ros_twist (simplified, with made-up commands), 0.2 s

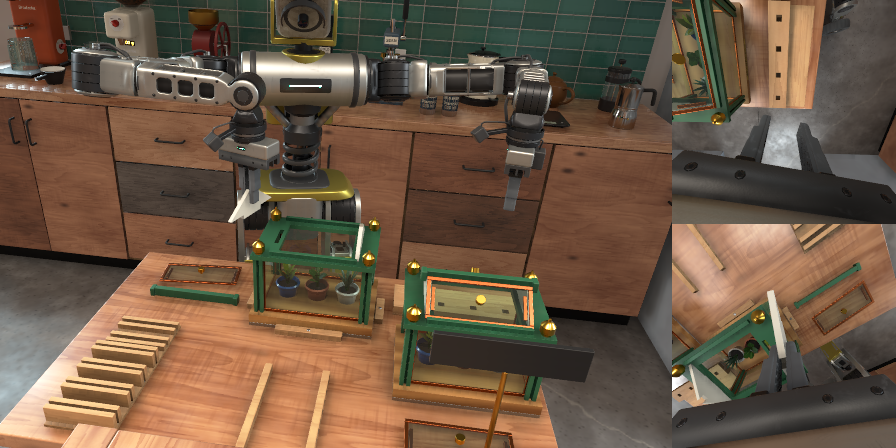R 357 -129 271, 0 0 -100, -57 -82 -1, 8. L 420 391 282, 0 0 -100, -89 45 0, 35. Base. Camera 1378 -117 735, -88 14 -46, 14 99 5

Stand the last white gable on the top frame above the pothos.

right_twist: {linear: {x: -0.037, y: 0.121, z: 0.065}, angular: {x: -0.02, y: 0.00, z: 0.70}}
right_gripper: {position: 0.000}
left_twist: {linear: {x: 0.000, y: 0.000, z: 0.000}, angular: {x: 0.00, y: 0.00, z: 0.00}}
left_gripper: {position: 0.035}
cmd_vel: {linear: {x: 0.000, y: 0.000}, angular: {z: 0.00}}
